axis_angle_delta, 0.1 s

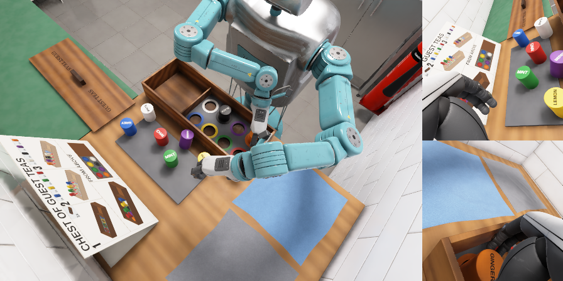R 393 192 66, -5 1 -100, 86 50 -4, 50, tips 15 14 124, 22 79 126, 5 79 125. L 644 205 193, 0 0 -100, -57 82 0, 65, tips 15 -7 124, 21 -87 125, 4 -87 125. Base. Camera 818 319 844, -34 -27 -90, -67 74 3

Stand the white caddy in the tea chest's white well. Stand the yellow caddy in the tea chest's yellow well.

right position: 0.0 0.0 1.3; gripper: 5.0; thumb: 0.0 0.0 0.0; index: 0.0 0.1 0.0; middle: 0.0 0.0 0.0
left position: -0.2 -0.3 -0.1; gripper: 6.5; thumb: 0.0 0.0 0.0; index: 0.0 0.1 0.0; middle: 0.0 0.0 0.0
base: 0.0 0.0 0.0
